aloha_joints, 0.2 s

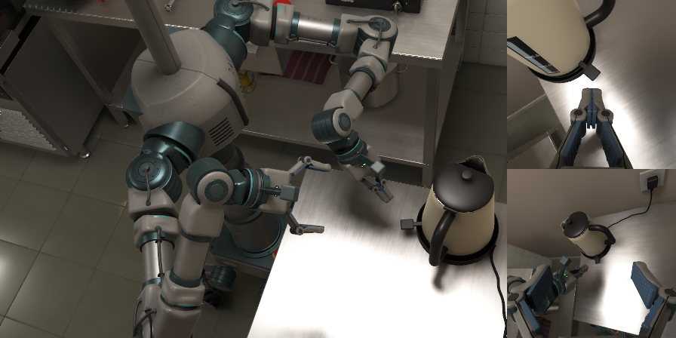R joints 89 63 -35 130 -90 91 69, 421 -226 407, 70 37 -61, 13 -91 -40, 96. L joints 76 17 -76 117 -135 94 56, 473 -52 123, 55 -20 -81, -53 -84 -15, 0. Torso joints 356. Camera 676 -659 1355, -36 41 -84, 91 35 -22
[1.323, 0.296, -1.323, 2.037, -2.362, 1.644, 0.971, 0.00, 1.561, 1.099, -0.605, 2.266, -1.571, 1.582, 1.197, 1.00, 0.356]

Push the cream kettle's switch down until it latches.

[1.305, 0.291, -1.343, 1.999, -2.389, 1.608, 0.955, 0.00, 1.562, 1.097, -0.605, 2.267, -1.571, 1.582, 1.198, 1.00, 0.356]
